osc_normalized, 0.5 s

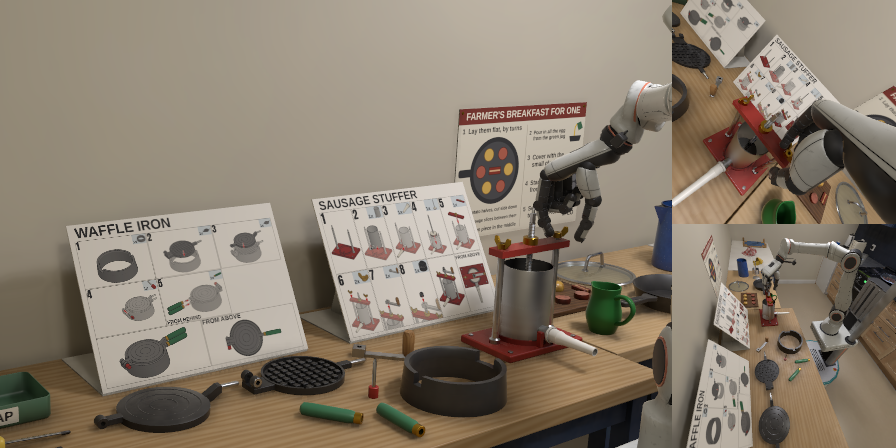R 546 -258 235, -1 0 -100, 94 35 -1, 24, tips 21 34 177, 22 96 178, 9 62 105, -14 57 94, -30 55 84. Base. Camera -680 1251 691, 77 -59 -24, -60 -80 4

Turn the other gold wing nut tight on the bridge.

[-0.012, -0.216, -0.005, -0.001, 0.005, -0.111, 0.62, 0.000, 0.000, 0.000, -0.003, 0.016, 0.000, 0.000, 0.000, 0.000, 0.000, 0.000, 0.000, 0.000, 0.000, 0.000, 0.000, 0.000, 0.000]
